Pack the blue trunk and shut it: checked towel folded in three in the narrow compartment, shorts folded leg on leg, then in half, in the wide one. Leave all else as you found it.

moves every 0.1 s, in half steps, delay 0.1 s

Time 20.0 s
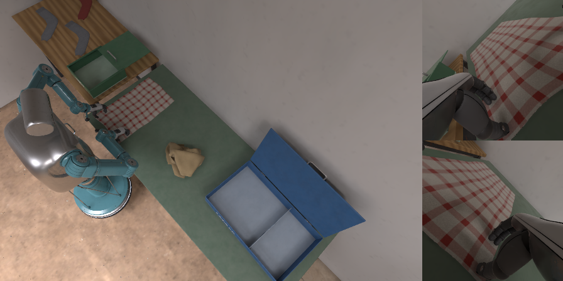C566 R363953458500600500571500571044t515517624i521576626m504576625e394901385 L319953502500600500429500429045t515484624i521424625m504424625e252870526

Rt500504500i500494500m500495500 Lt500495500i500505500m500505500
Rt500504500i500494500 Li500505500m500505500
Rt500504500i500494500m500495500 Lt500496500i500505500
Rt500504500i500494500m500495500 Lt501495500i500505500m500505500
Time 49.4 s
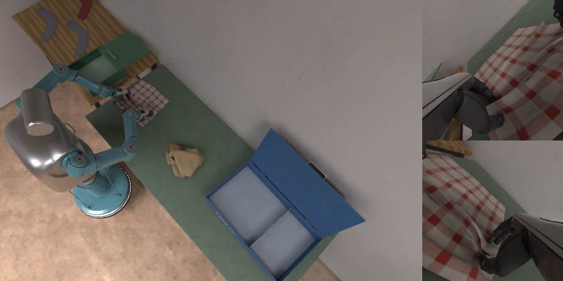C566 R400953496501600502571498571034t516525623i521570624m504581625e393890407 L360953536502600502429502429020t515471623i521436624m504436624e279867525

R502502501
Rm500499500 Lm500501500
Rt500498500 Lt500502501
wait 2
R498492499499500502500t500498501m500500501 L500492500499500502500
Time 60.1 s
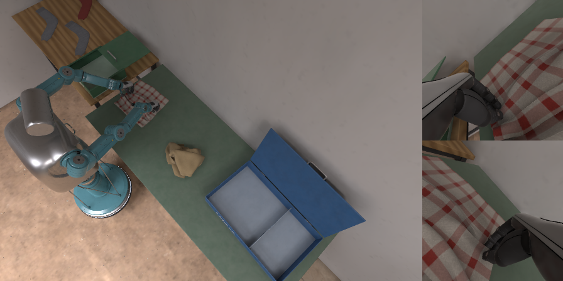C566 R414953512500600500561500579001t515539625i521555626m504554626e374879430 L367953550500600499438499421000t515461625i521447626m504447626e289868521

Rt500505499i500494499m500494499 Lt500494500m500505500
Rt500503499i500492498m500493499 Lt500493499m500505500
Rt501518494i499488495m501491496 Lt501492498i499504499m500502499
Rt503531488i498481492m501488494 Lt502481492i498513495m500505497
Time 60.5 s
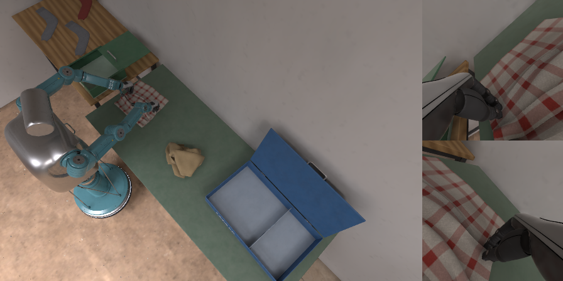C566 R414953512500600500561499579000t515537626i522552626m503551627e374878430 L367953550500600499438499421000t514458626i522449626m504452626e289868521

Rt504541482i497477489m502486492 Lt504470485i497520490m500508494
Lt504468483i497523488m501509494
Lt505470485i496522489m501509495
Ri498475488
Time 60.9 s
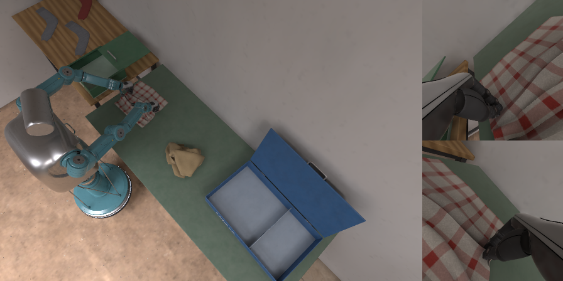C566 R414953512500600500561499579000t515540626i521552626m502548626e374878430 L367953550499600499438499421000t514453623i522451625m505452624e289868521

Rt504538482 Lm500510495
Lt506473486
hold
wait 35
L502494501503500499500
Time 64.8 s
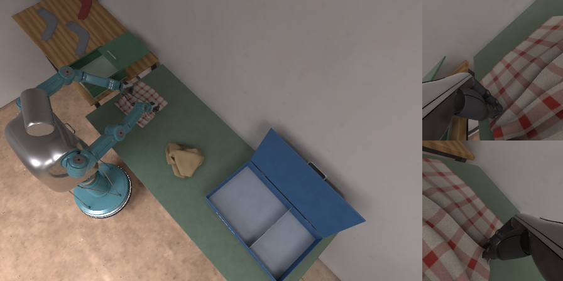C566 R414953512500600500561500579000t516540626i522552626m502547625e374878430 L367953550499600499438499421000t513452623i522453625m502453624e289868521

L502488501504500498500
L501482503504500498500
L501484503504500498500
L502490501
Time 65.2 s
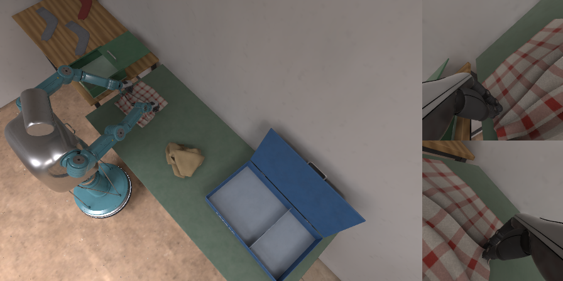C566 R414953512500600500561500579000t516540626i522552626m502547625e374878430 L367950551501600502438502421000t513452623i522453625m502453625e288866522

Lt503505502i499497501m502497501
Lt502505501i500497501m501496501
Lt501505500i501497501
hold
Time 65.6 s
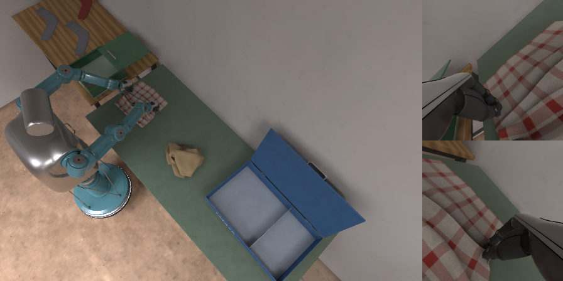C566 R414953512500600500561500579000t516540626i522552626m502547625e374879430 L367950551501600502438502421000t514455624i522448626m503450625e288866522

Lt500501499i500501499
Lt500499499i500502499
L502500501m499500500
L503500502t500503501i500497501m499496501
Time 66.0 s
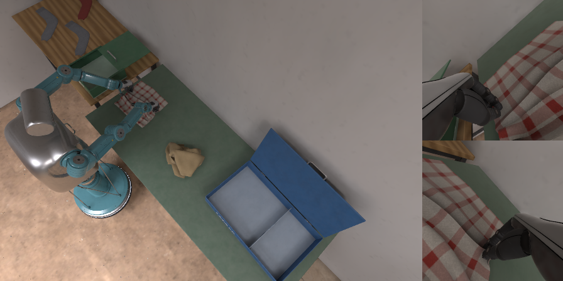C566 R414953512500600500561500579000t516540626i522552626m502547625e374879430 L367950551501600502438502421000t514456623i523449626m503449625e288866522

L503502502t500513501i501489501m500491500
L502506504t500519501i500483501m500488500
L502508504i500484501m501485500
L503508502t501510500i499490499m501489500
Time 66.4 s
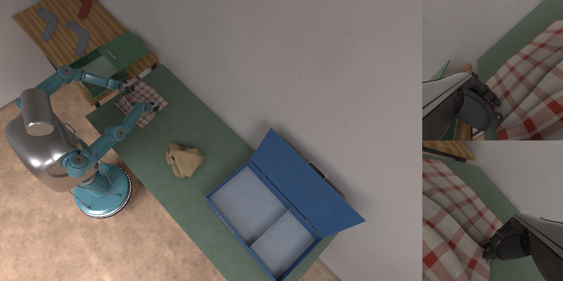C566 R414953512500600500561500579000t516540626i522552626m502547625e374879430 L367950551501600502438502421021t513472624i523434627m503438625e289867522

L503508499t501504500
L499510497i499499499
L497508498i499500500
L496506495
